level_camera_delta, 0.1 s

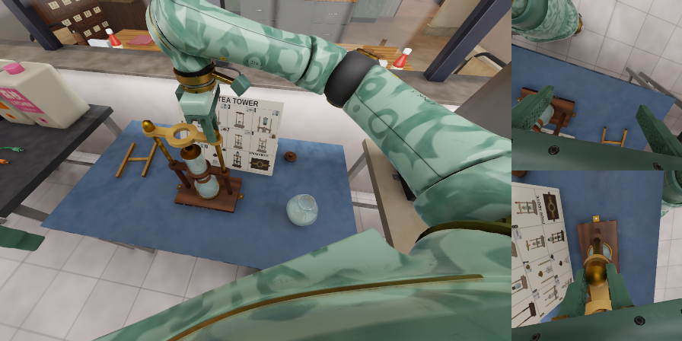R -105 292 312, 0 100 1, -5 1 -100, 25. L -387 261 58, -1 100 1, -100 -1 7, 110. Base. Camera 634, 0 83 56, 100 0 0

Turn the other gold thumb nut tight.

R501499499500545500486 L500500500500500500501 B500500500
